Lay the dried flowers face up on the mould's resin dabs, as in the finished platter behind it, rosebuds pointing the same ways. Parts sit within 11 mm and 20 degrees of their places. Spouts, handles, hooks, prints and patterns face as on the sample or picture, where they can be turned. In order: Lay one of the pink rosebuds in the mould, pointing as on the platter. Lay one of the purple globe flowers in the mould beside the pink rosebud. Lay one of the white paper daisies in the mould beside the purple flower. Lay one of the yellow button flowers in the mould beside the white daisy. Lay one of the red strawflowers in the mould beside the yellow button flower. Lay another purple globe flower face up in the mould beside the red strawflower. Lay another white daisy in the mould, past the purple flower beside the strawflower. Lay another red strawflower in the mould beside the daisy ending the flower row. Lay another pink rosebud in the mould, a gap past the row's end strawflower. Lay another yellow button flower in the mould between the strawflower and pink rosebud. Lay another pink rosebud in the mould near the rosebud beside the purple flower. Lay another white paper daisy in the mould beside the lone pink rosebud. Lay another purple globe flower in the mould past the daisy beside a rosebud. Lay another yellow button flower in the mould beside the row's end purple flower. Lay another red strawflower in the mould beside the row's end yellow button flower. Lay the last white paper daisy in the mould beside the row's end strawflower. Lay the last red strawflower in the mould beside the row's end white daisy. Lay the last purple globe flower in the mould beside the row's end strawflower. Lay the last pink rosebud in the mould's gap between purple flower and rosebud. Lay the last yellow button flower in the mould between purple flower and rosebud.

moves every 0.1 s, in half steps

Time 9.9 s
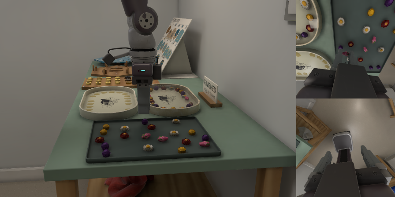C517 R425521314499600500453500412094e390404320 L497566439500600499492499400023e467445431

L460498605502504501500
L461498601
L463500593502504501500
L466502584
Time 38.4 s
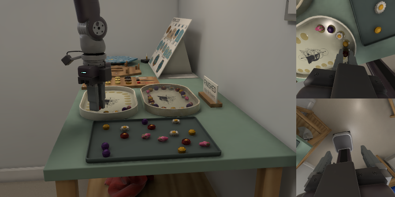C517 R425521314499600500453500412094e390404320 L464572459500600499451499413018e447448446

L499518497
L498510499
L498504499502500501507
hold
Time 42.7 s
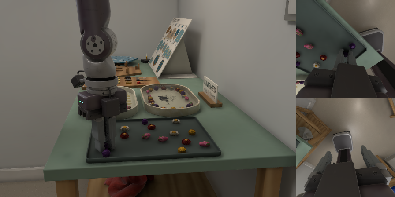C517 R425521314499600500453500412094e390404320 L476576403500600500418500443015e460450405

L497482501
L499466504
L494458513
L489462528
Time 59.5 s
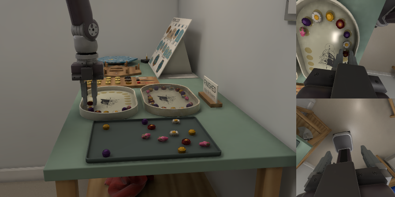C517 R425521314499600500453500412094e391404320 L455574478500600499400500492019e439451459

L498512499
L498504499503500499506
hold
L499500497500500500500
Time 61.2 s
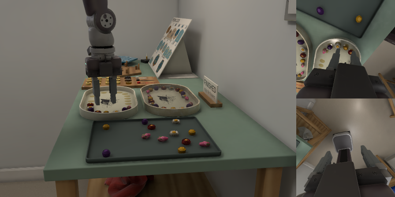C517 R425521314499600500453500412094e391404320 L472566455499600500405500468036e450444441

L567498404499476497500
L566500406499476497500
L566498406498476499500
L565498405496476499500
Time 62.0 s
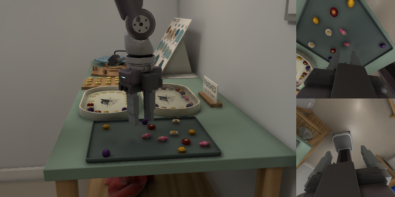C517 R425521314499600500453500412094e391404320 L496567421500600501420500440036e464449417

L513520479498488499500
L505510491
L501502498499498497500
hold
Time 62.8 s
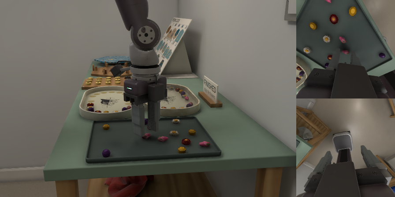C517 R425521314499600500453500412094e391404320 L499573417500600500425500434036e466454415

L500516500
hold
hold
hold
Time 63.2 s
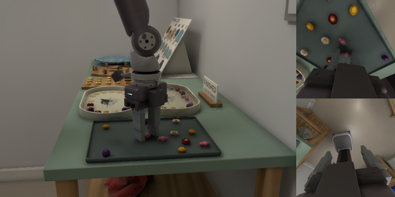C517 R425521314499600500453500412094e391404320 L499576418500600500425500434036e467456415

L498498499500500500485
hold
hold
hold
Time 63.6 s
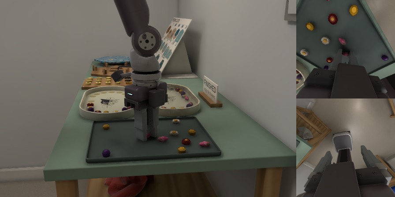C517 R425521314499600500453500412094e391404320 L499576418500600500425500434023e467457415

hold
hold
L496482499
L496464501
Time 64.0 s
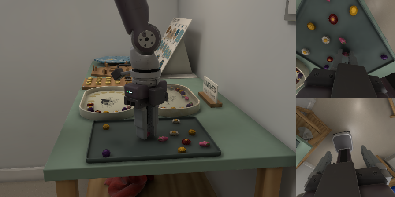C517 R425521314499600500453500412094e391404320 L499574418500600500425500434022e466456415

L490456511500494500500
L481460527500486500500
L467474548500478500500
L457486568500472500500
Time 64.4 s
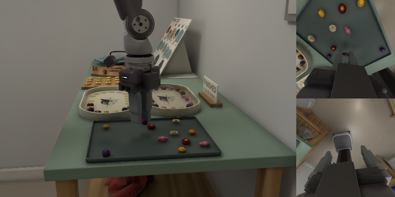C517 R425521314499600500453500412094e391404320 L495567425500600500433500426022e463448419

Re502500501 L447494584500470500500e469488555
L440496594502470501500
L436498599502470501500
L436498599502468501500
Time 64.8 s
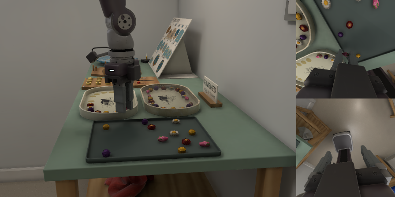C517 R425521314499600500453500412094e391404320 L483567444501600499451500413022e456446432

L435498601502468501500
L437498602502470501500
L436500599501470503500
L436500599501468503500
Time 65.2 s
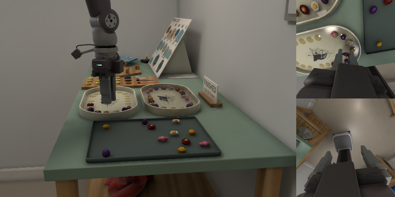C517 R425521314499600500453500412094e391404320 L470567465500600499471499404022e448445446

L436498599502468501500
L436498599502468501500
L440500592502470501500
L448502582502470501500
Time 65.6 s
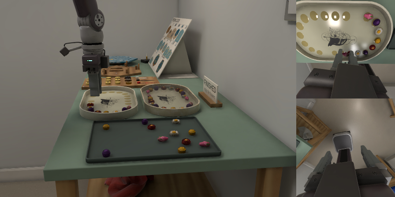C517 R425521314499600500453500412094e391404320 L458567485501600499494499400022e439447459

L461506563502472501500
L474512542502476501500
L484510522502484501500
L493506508
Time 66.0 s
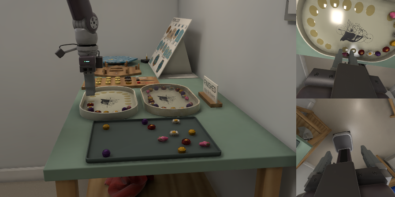C517 R425521314499600500453500412094e391404320 L453569493500600500508500400022e435450464

hold
L498500499
hold
hold
L499512497
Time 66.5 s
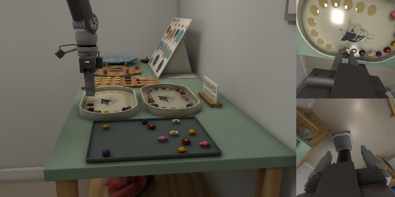C517 R425521314499600500453500412094e391404320 L453570493500600500508500400022e435451465

L499524497
L499526497
L498518499
L500510500
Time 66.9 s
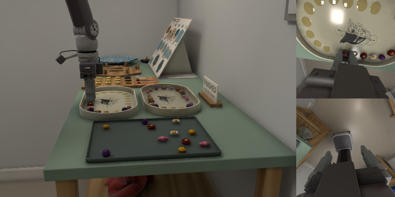C517 R425521314499600500453500412094e391404320 L453575493500600500508500400022e436455466

L498504499500500500507
hold
hold
hold
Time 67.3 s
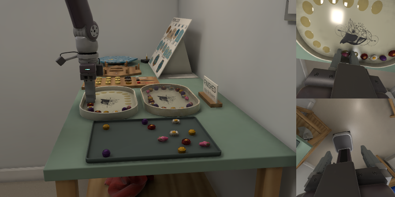C517 R425521314499600500453500412094e391404320 L453575493500600500508500400029e436456466

hold
hold
L499476497
L499458496500498500500
L502456486500492500500
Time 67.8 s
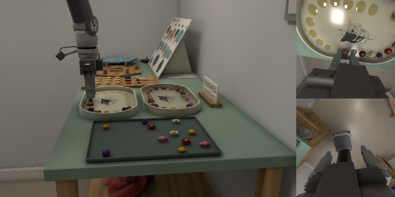C517 R425521314499600500453500412094e391404320 L453570492500600500510500400029e435452465

L508468469500484500500
L515480446500474500500
L525488424500466500500
L531494405498462499500
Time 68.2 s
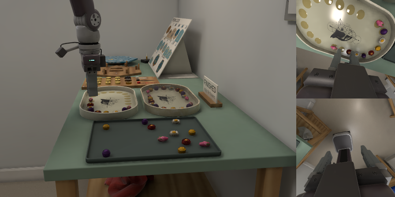C517 R425521314499600500453500412094e391404320 L458566480500600501529501404029e438446458

L534498395498462499500
L534500389498462499500
L535500387498464499500
L534498389499464497500
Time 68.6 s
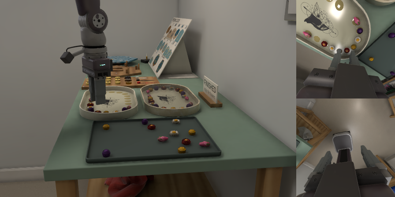C517 R425521314499600500453500412094e391404320 L465566457499600501554501416029e446443446

L535498387498462499500
L532502397498462499500
L528506408496464499500
L521516429497466497500
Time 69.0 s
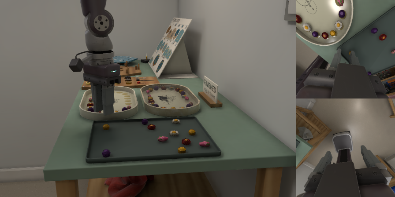C517 R425521314499600500453500412094e391404320 L471567437500600501574501433029e452442431

L514522452499472497500
L506518475498482499500
L502508488498492499500
L499502496
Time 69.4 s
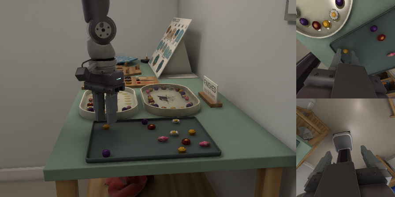C517 R425521314499600500453500412094e391404320 L473571433500600500582500442029e456446427

hold
hold
hold
L498512499
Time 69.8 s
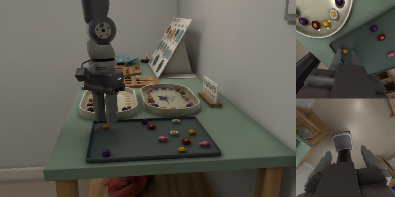C517 R425521314499600500453500412094e391404320 L473571432500600500582500442029e456446427

L497524501
L497524501
L496516499
hold
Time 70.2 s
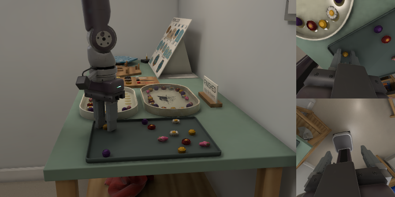C517 R425521314499600500453500412094e391404320 L473576433500600500582500442029e457450428

hold
hold
L498498499500500500485
hold
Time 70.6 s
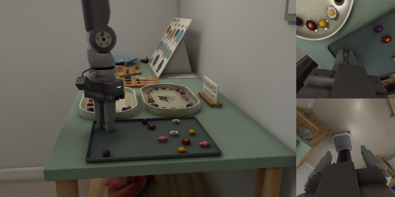C517 R425521314499600500453500412094e391404320 L473576432500600500582500442017e457450428

hold
hold
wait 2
L498482499
L497464501500498500500
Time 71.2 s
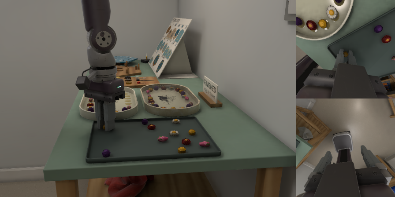C517 R425521314499600500453500412094e391404320 L473575432500600500582500442015e457449428

L494458513500494500500
L486462525500486500500
L479472546500478500500
L474484565500474500500
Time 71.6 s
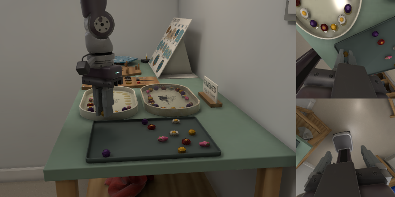C517 R425521314499600500453500412094e391404320 L471567438500600500587500450015e453443431

L469492582500470500500
L466496592500470500500
L462498597502470501500
L462500597502470501500
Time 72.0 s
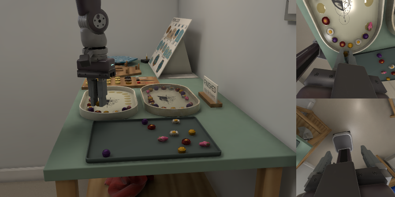C517 R425521314499600500453500412094e391404320 L465567456500600499595499470015e447442444

L463500595502470501500
L463498593502470501500
L464500589502470501500
L470502581502470501500
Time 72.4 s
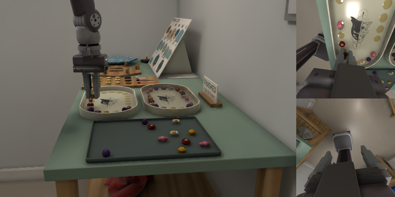C517 R425521314499600500453500412094e391404320 L458567475500600499600499491015e440445456

L476508560502472501500
L483512541502476501500
L491510520502484501500
L495506509
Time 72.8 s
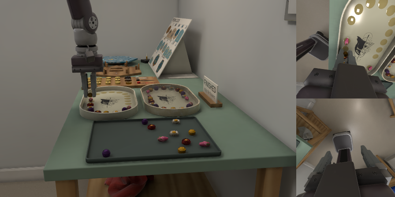C517 R425521314499600500453500412094e391404320 L454569485500600500600500508015e437448461

L497502501
hold
hold
hold
hold
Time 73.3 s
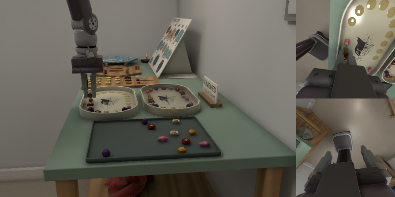C517 R425521314499600500453500412094e391404320 L454569485500600500600500509015e437448462

L498512499
L498524499
L498526499
L498520499
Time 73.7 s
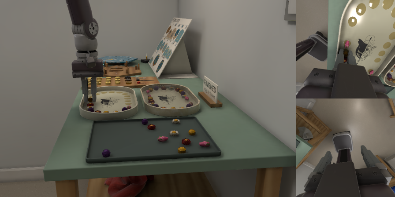C517 R425521314499600500453500412094e391404320 L454574485500600500600500508015e438452463

L498510499
L498502499500500500506
L499500497
hold
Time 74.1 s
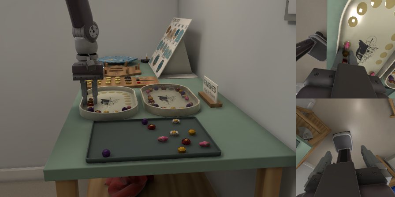C517 R425521314499600500453500412094e391404320 L454575485500600500600500508021e438453463

hold
hold
hold
L498478499
L499458497
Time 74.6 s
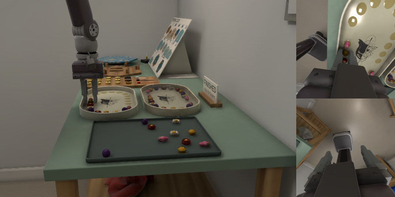C517 R425521314499600500453500412094e391404320 L454573485500600500600500508021e438452463

L506456489
L514466475500500500515
L531478457500498500500
L544488443
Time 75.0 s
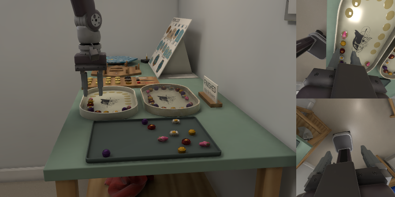C517 R425521314499600500453500412094e391404320 L459567479500600500600500509036e439446458

L553496427
L560498419
L561498415498498499500
L562498413
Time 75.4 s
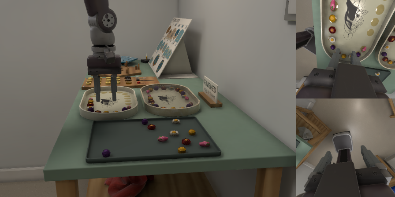C517 R425521314499600500453500412094e391404320 L471566463499600501599501510036e448445448

Re500498500 L562498413e534506440
L564498414
L564498414499498497500
L563498415
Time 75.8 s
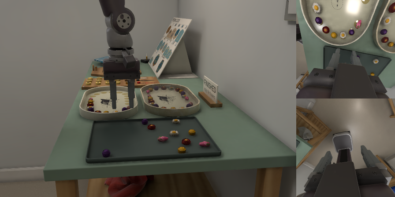C517 R425521314499600500453500412094e391404320 L485566445499600501599501511036e456446435

L561500415
L564498414
L562498413498498499500
L561498415
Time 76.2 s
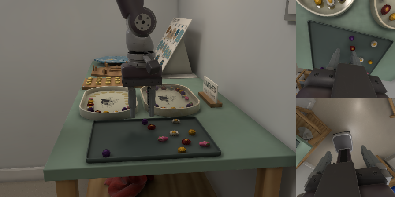C517 R425521314499600500453500412094e391404320 L498566428499600501599501512036e462448423

L555500421
L550504430
L539514445499498497500
L527522463
